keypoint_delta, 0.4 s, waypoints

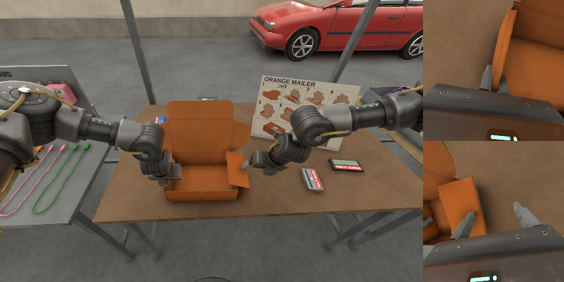R 168 531 391, -24 91 33, 97 24 3, 86. L -163 588 384, -1 94 34, 100 0 2, 9. Base. Camera 618, 0 70 71, 100 0 0

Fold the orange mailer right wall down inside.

R449511499492483500444497498 L500503502495500497504500497 B500500500
